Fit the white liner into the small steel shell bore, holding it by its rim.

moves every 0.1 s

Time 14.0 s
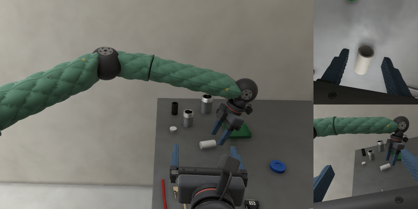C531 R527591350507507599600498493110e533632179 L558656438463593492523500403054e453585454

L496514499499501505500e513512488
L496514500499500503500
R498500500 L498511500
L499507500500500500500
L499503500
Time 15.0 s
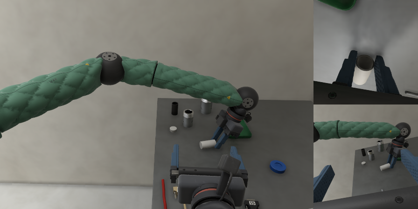C531 R527591350507507599600498493110e533632179 L557662437459591491522500402029e455588452

hold
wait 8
L499494500
L499487500
L499475500
L499467500500500498500
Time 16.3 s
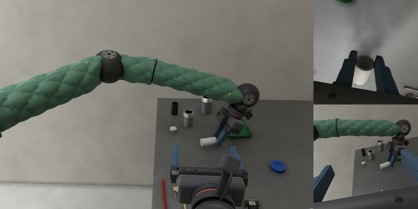C531 R527591350507507599600498493110e533632179 L558657437459591491522500402029e455585452

L500465500501501493500
L501470501503502487500
L503474502503502483500
L503478502503502482500
L503480502503502481500
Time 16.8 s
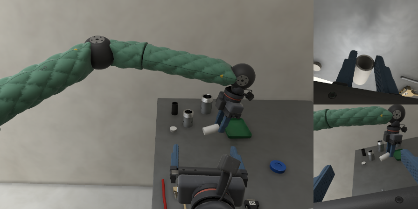C531 R527591350507507599600498493110e533632179 L559642438480598496519500402029e445575459

L503479502503502481500e476487515
L501479504503502481500
L499480506503502481500
L496482509502502481500
L493485512502502481500
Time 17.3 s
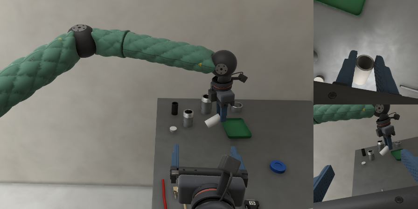C531 R527591350507507599600498493110e533632179 L560631440515599503515500401029e428569469

L491489514502502482500
L491491515502502482500
L490494517502502481500
L489497517502502481500
L488499517502502481500e464513517
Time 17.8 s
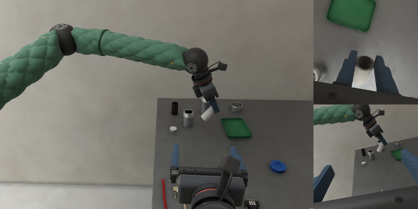C531 R527591350507507599600498493110e533632179 L556627447544590506512500401029e408572480

L488499516501502481500e466514515
L488498516501503481500
L488498516501503481500
L488498517502502480500
L488497516501502480500
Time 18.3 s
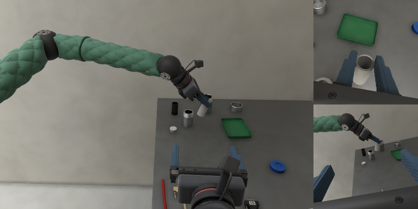C531 R527591350507507599600498493110e533632179 L550625457574567506508500400029e387580488

L487497516501502480500
L486497517501502482500e470525507
L481498522501502486500e467519506
L477500526500501490500e468512504
L477505525
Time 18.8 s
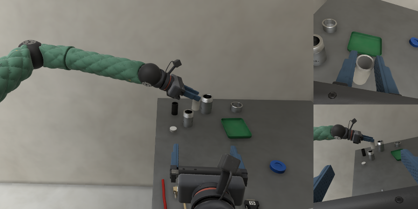C531 R527591351507507599600498493110e533632179 L542624466589545505505500400029e368591491

L482512519500500498500
L490512511
L495512504
L498506501
L499503500
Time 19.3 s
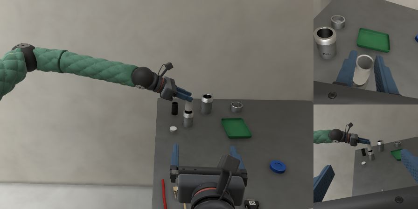C531 R527591351507507599600498493110e533632179 L536629473591542504505500400029e362594491

hold
hold
L499500499
hold
hold
L500500498
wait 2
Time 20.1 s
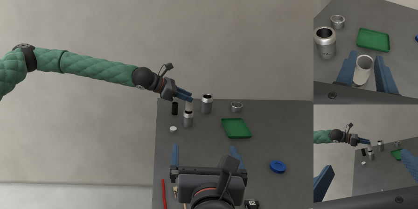C531 R527591351507507599600498493110e533632179 L536629473590542504505500400029e362595491

hold
L499502500
L499504500
L499506500
L499506500
L499505500
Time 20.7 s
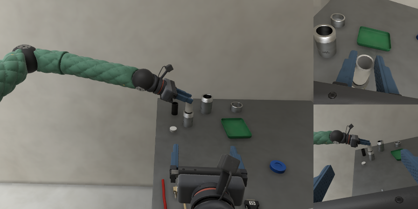C531 R527591351507507599600498493110e533632179 L536631473590542504505500400029e362596491

L500504499
L499504499
L499504499
L499504499
hold
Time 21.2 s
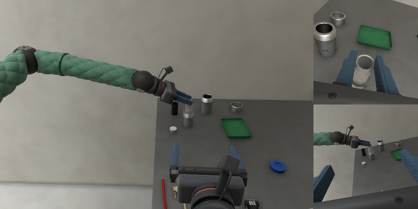C531 R526591351507507599600497493110e533632179 L536633473591542505505500400029e362597491

hold
hold
L499503499
L499506499e505499500
L499512499
L499516499
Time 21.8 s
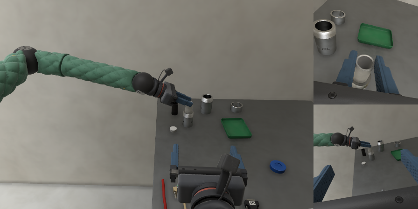C531 R526591351507507599600497493110e533632179 L536636473590542505505500400029e362597491

L499519499
L499518499
L500513499
L499509499
L499504499
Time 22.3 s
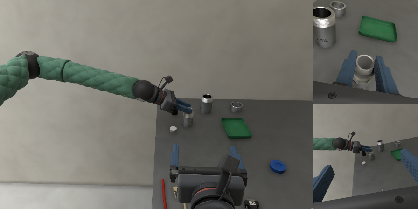C531 R526591351507507599600497493110e533632179 L536644473591542504505500400029e363603491

hold
hold
hold
L499500499500501500525
hold
L499500499500500500500
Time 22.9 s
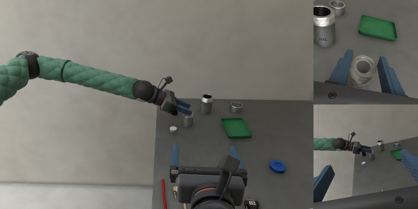C531 R526591351507507599600497493110e533632179 L536644473591542504504500400052e363602491

hold
L498497499
Re503501504 L496492499e502492500
L490483499e496486501
L482473499e487484500
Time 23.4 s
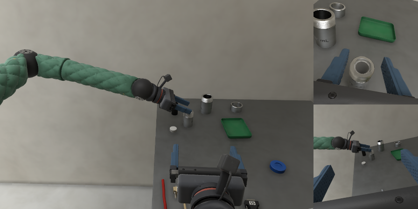C531 R527591351507507599600498493110e533632179 L534641473591542504504500400054e361600491

Re502502503 L475468499e479483500
L471468498e476483499
L474474499
L482483499
L490491499
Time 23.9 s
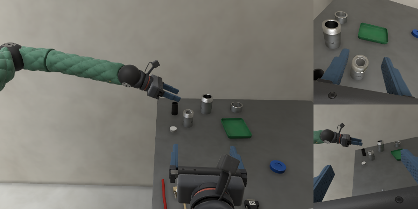C531 R526591350507507599600497493110e533632179 L522626472591542504505500400054e348593491

L496497499
hold
hold
hold
hold
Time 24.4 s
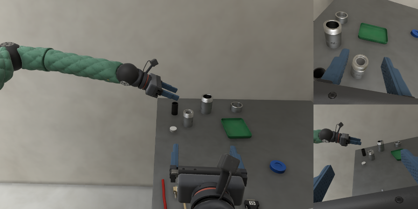C531 R526591351507507599600498493110e533632179 L521625473590542504505500400054e347593491

L499500499
hold
hold
hold
